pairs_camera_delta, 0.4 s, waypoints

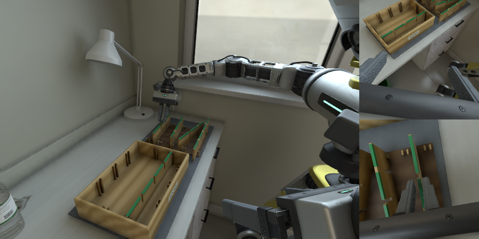R -80 -2 861, -18 98 2, -95 -18 25, 14. L 123 118 269, -36 24 90, 93 0 37, 110. Camera 492, 4 -88 -47

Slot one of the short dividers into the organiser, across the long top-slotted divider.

R: position x=-1 y=+21 z=+11 rotation rx=+0.0 ry=+0.0 rz=+0.1 | L: position x=+0 y=+0 z=+0
